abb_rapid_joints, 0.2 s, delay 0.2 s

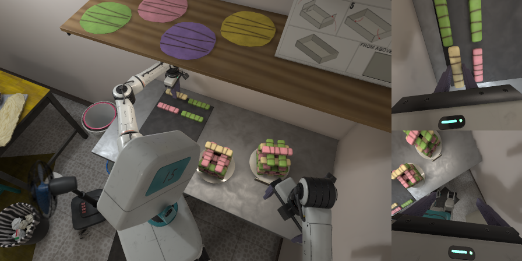R joints 140 36 -100 90 -49 109 -122, 384 -179 412, 0 0 -100, 0 -100 0, 128. L joints 72 83 -75 64 89 -86 -71, 385 665 72, 0 0 -100, -78 -62 0, 32. Torso joints 338. Base. Camera 111 -200 1175, 20 46 -86, 89 -45 -3
T_ROB_R: MoveAbsJ [140.0,36.1,-100.4,90.3,-48.8,108.9,-122.4], vmax, fine, tool0;
T_ROB_R: g_MoveTo 128.0;
T_ROB_L: MoveAbsJ [72.5,82.6,-75.4,63.7,89.1,-86.3,-70.6], vmax, fine, tool0;
T_ROB_L: g_MoveTo 32.1;
Set_torso [338.1];
Set_base [0.0,0.0,0.0];

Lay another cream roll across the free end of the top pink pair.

T_ROB_R: MoveAbsJ [140.0,36.2,-100.4,90.4,-48.8,108.8,-122.4], vmax, fine, tool0;
T_ROB_L: MoveAbsJ [73.5,88.4,-71.9,88.1,89.4,-91.6,-51.8], vmax, fine, tool0;
T_ROB_L: g_MoveTo 31.7;
Set_base [-0.1,0.0,0.0];
